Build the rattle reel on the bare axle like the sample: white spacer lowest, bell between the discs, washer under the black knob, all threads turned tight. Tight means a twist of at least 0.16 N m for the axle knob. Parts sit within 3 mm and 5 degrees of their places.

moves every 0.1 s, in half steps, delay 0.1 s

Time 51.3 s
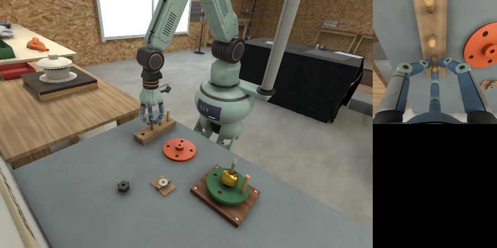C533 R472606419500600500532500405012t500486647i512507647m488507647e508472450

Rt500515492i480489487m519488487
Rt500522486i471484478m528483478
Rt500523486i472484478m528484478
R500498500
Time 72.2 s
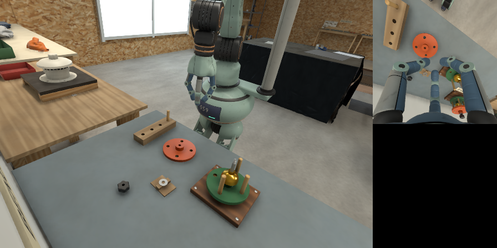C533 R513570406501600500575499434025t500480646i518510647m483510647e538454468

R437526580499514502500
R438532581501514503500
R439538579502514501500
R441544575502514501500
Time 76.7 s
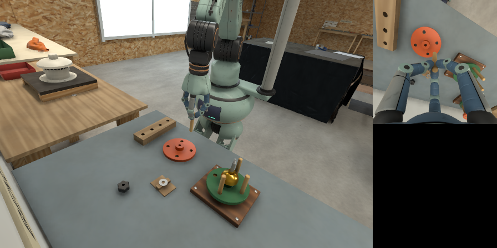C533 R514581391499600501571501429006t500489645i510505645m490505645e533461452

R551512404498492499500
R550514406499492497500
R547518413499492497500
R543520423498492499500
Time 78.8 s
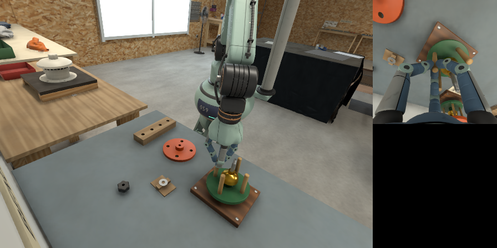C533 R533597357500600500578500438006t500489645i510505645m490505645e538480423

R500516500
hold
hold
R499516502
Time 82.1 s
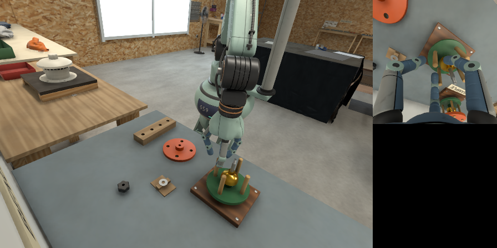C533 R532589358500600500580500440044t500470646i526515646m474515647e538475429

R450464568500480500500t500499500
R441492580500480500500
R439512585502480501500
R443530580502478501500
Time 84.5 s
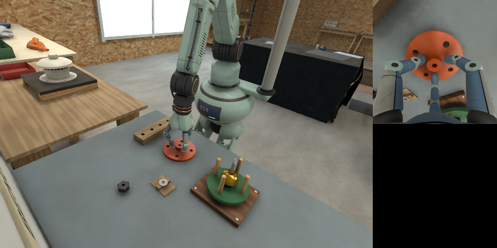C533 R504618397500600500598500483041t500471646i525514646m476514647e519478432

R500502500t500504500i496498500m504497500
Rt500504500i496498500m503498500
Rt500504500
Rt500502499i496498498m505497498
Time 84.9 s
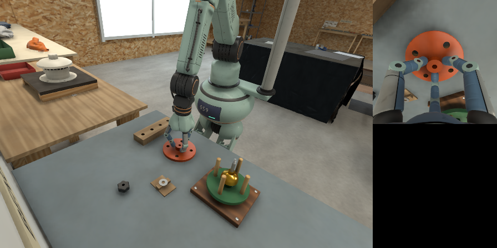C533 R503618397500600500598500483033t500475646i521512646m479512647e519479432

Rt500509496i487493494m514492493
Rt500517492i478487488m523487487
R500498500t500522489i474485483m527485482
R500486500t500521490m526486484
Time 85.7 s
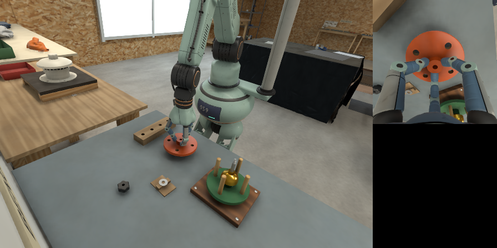C533 R504606396500600500598500478026t500478645i518511645m483509645e523471439

R524404469500518500500
R534410454500518500500
R543420444500518500500
R551434435501520498500
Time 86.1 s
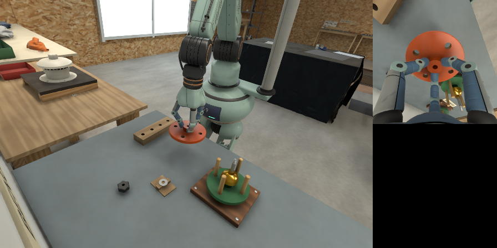C533 R512586387499600500594500465026t500479645i518511645m483509645e531464446

R558446429501520498500
R563458422501520498500
R564468418500520500500i475484484m526487484
R566476415500520500500
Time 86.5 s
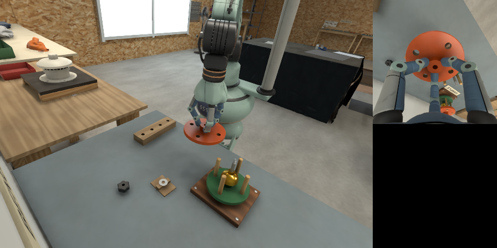C533 R525576370500600500587501451026t500479645i518511645m483509645e536466441

R567486417500520500500
R563496422498518499500
R557504430498516499500
R540508450498514499500
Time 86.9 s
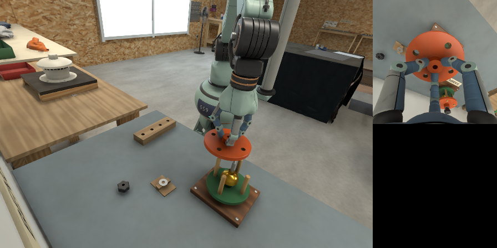C533 R537574355499600500580501440026t500479645i519511645m483509645e540472433

R522510472498512499500
R509506489
hold
hold
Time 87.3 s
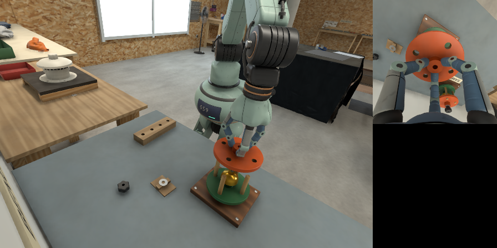C533 R542576349500600500576500435026t500479645i519511645m483509645e543476427

hold
R498510499503496499500
R497522501503492497500i475483483m526488484
R497526501
R497526501500496500500
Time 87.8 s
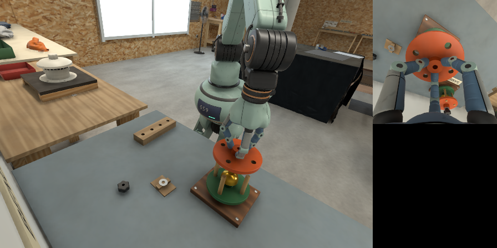C533 R542579349501600501578500437026t500479645i519511645m483510645e542478425

R500528500
R500532500
R500528500
R500522500
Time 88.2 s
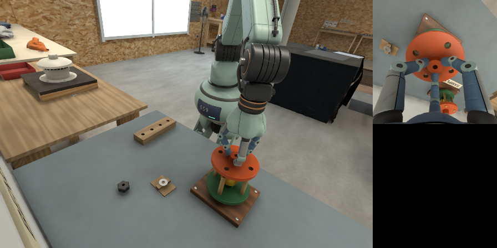C533 R542586349501600501579500438026t500479645i519511645m483510645e542480423

R500518500
R500514500
hold
hold
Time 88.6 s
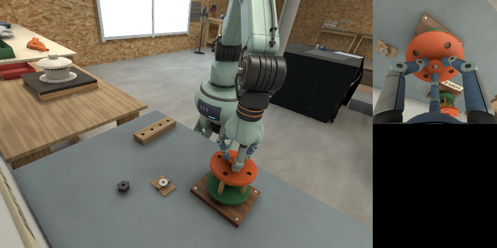C533 R542589349501600501579500438026t500478645i519510645m483510645e542482422

hold
R500508500
R500516500t500515493i480487488m520491489
R500516500t500505498i493495497m507497497
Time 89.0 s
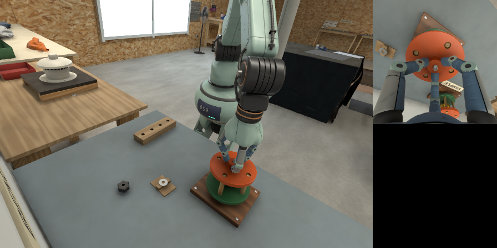C533 R542591349501600501579500438026t500478645i519510645m483510645e542482421

R500508500t500499500i501500500m499500500
Rt500497500i502501500m497501500
R499500502t500495500i504502500m496502500
R500490500t500493501i505504501m492505501
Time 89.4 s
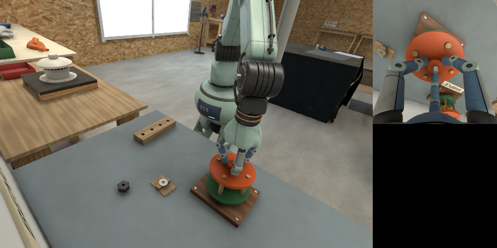C533 R542592349501600501579500438032t500475645i522512646m480511645e542483421

R500478500i505504501m492505501
R500474500m495503501
R500474500i502501500
R501484498
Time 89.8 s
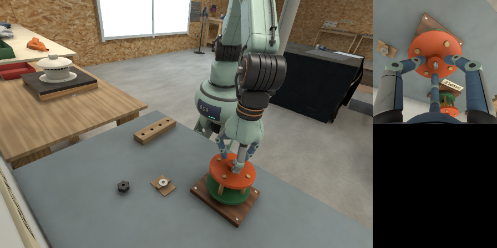C533 R541588349501600501579500438045t500470646i526515646m474515646e542481422

hold
R500500500
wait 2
Rt500492503i506504503m493504503
Rt500477505i521512505m479512505
Rt500462503i535520502m465520502
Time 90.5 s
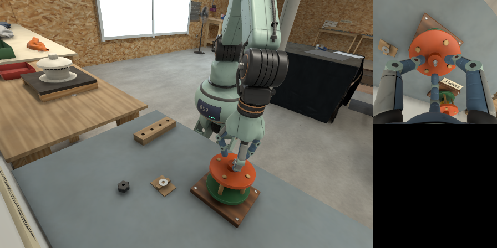C533 R542586349501600501579500438053t500465648i530517648m470517648e542480423

Rt500459498i537521498m463521498
Ri526515495m474515495
Rt500485496
hold
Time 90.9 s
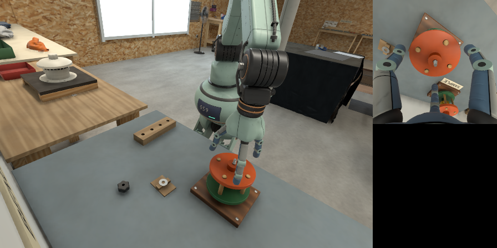C533 R542586349501600501579500438137t500424649i566538649m434538649e542480423

hold
hold
R500488500t500505500i495497500m505497500
R497472501t500513500i489494500m511494500
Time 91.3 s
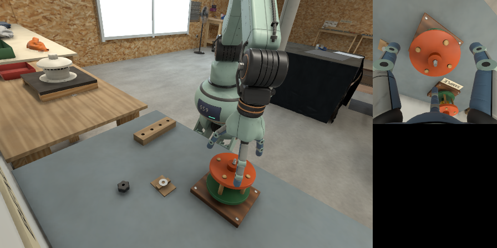C533 R542586349501600501579500438142t500418647i571541646m429541647e542480423

R485452500500502500500i490494500m510494500
R467442501t500509500i490494500m509495500
R439454505500502500500t500506500i490494500m509495500
R413474507500504500500t500505500i490494500m510494500
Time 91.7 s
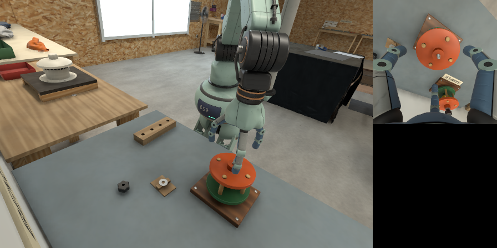C533 R536575349501600501578500437119t500432647i558533647m442534647e539476427

R402500507500504500500t500505500i490494500m509495500
R404522508500504500500t500507500i490494500m510495500
R408540507t500508500i490494500m510494500
R415550506499502502500t500508500i490494499m510494500
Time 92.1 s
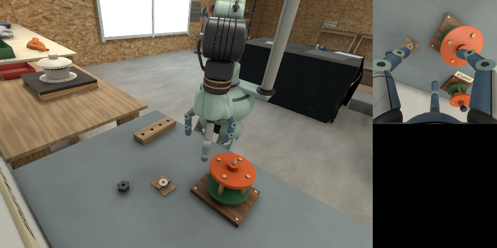C533 R518576351501600501576500435099t500438647i547527647m452528647e533478427

R423562507499504502500t500508500i490494494m510494496
R429574505499504502500t500508499i489494490m510494491
R442580504499504502500t500509499i489494487m511494487
R452588506t500511496i490495491m510494489
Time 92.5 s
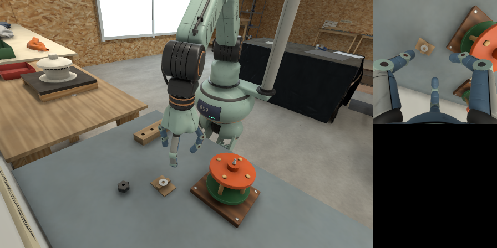C533 R500589352501600501575500434071t500449647i534519642m465520643e524485423

R468584504499502502500t500512492i497498495m508495494
R481576503499504502500t500512490i497498499m503498498
R490556502t500513490i498499500m503498500
R497534501497502501500t500509495i499500500m501499500
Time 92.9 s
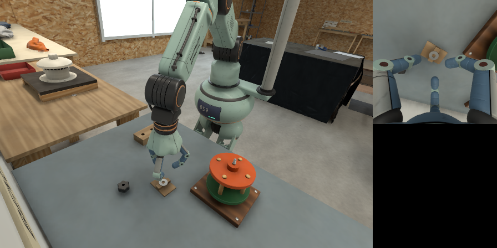C533 R492609353500600501573500432046t500465638i526515633m475514633e517497417

R500514500t500506500i492495496m509495495
R500506500t500494504i499499500m501500500
Rt500498498
Rt500501497
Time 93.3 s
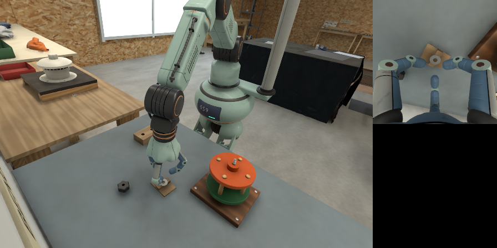C533 R492612353500600500573500431035t500471636i521512631m480511631e517498417

Rt500504496
hold
Rt500502499
hold
Rt500501500
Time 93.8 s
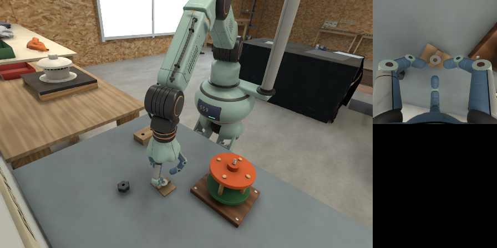C533 R492612353500600500573500431038t500472632i523513633m477513633e517498417

R503508499
R503518499
R501530498
R502536496
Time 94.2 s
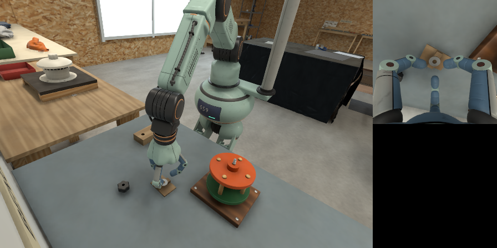C533 R492615353500600500573500431038t500473632i523513633m477513633e517499416

R501534498
R500522500
R500512500
hold
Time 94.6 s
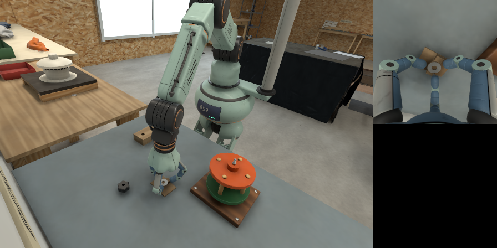C533 R492622352500600500573500431038t500473632i523513633m477514633e516504414

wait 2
Rt500505500i496498500m505497500
hold
Ri495498500
Rt500503500i495497500m505497500
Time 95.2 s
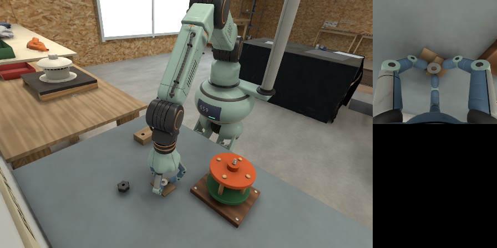C533 R493622352500600500573500431030t500477632i520512633m481511633e516504414

Rt500503500i496497500m505497500
Rt500503500i496497500m505497500
Rt500503500i495497500m505497500
Rt500500499i498499499m502499499
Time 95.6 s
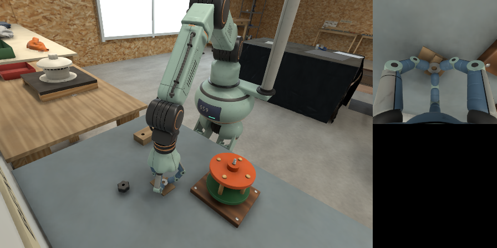C533 R493621352500600500573500431022t500480633i516509633m485509634e516504414

Rt500502498i496498497m504497496
Ri496498496m505497495
R500502500
Rm504497497
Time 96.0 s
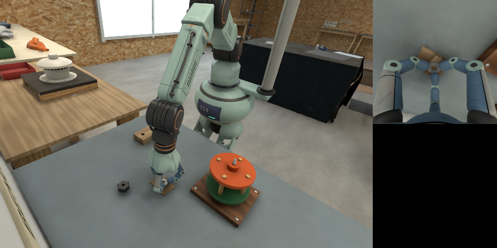C533 R493621352500600500573500431021t500479632i516509633m486509633e516504414

R500502500
Ri496498498
hold
hold
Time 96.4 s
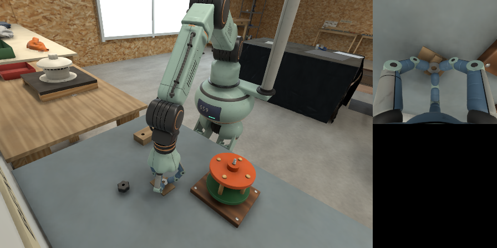C533 R493622352500600500573500431021t500479632i516509632m486509633e516504414

R500502500
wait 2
R500494500
R500482500
R500470500
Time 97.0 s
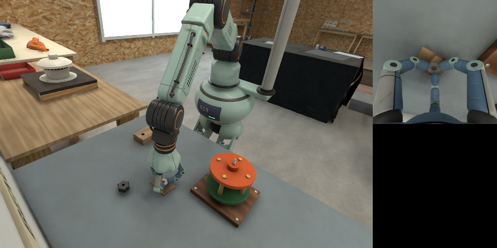C533 R493621352500600500573500431021t500479632i516509632m486509632e517503415

R502458501500498500500
R507438499
R516422498
R532412496500498500500
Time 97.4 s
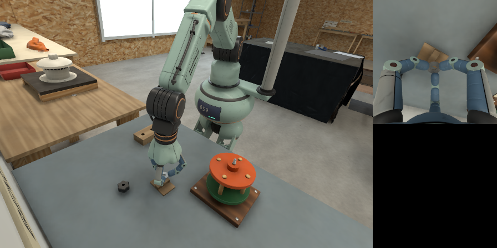C533 R493612352500600500573500432021t500479632i516509632m486509632e518497417

R547414496m503496498
R562424496503498499500
R574434494503498499500
R586446492500498500500
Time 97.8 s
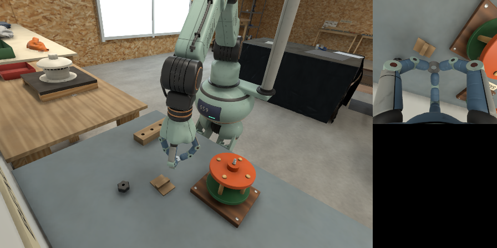C533 R503593352500600500574500433021t500479632i516508632m486508632e525486422

R592458493500498500500
R598470493501498498500
R598482493501498498500
R589494494
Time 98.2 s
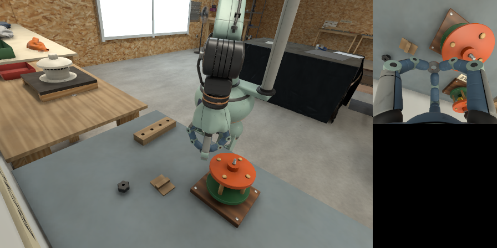C533 R526583350500600500575500434021t500479633i516508632m486508632e537479425

R578500495500498500500
R556508495
R534510497501498498500
R515508500
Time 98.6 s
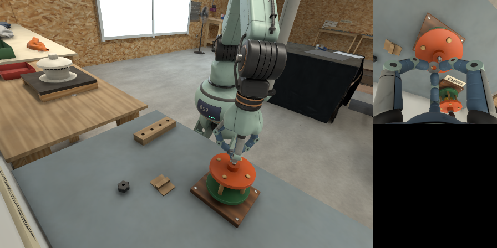C533 R540583349499600500576501435021t500479633i516508632m486508632e542479424

Rt500504498i497498498m502496499
hold
hold
R499510497
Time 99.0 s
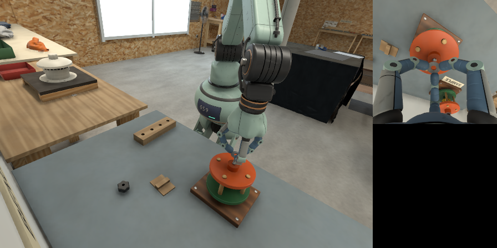C533 R542584349500600500576500435021t500479633i516508632m486508633e543479424

R502522496
R502526496
R501524498
R500522500
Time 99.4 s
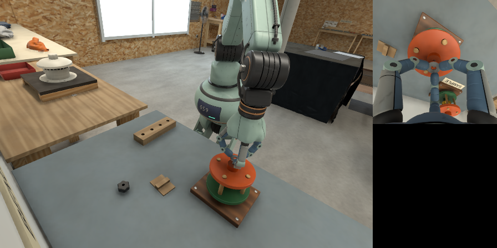C533 R542588349500600500576500435021t500479633i516508632m486508633e543481422

R500518500t500503498i498498498m502497498
R500512500t500501499i499499499m501499499
R500508500t500499500i501501500m499501500
Rt500497500i503502500m497502500
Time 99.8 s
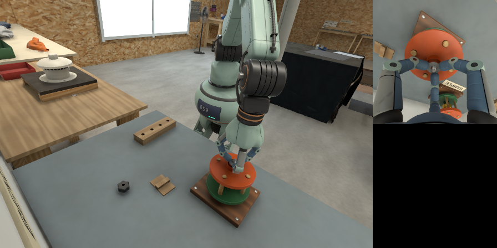C533 R542591348500600500576500435021t500479632i516508632m486508633e542483421

Rt500494500i505503500m495503500
Rt500493500i508505500m490505500
Rt500496500i506504501m491505500
Rm494503500
